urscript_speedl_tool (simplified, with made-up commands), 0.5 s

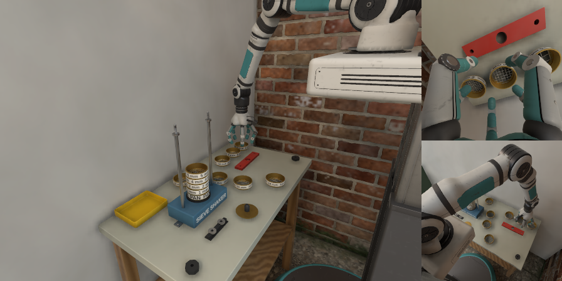R 140 456 1138, 0 100 0, -93 0 37, 89, tips 0 -53 147, 50 -16 147, 31 42 146, -31 42 146, -50 -16 146. Base. Camera 543, -2 37 93, 100 4 0

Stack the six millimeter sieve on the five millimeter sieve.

speedl(in_tool([-0.154, 0.039, 0.043, 0.00, 0.00, 0.00]), a=5)
rq_move(110)
set_thumb([0.000, 0.000, 0.000])
set_index([0.000, 0.000, 0.000])
set_middle([0.000, 0.000, 0.000])
set_ring([0.000, 0.000, 0.000])
set_little([0.000, 0.000, 0.000])
set_base([0.000, 0.000, 0.000])
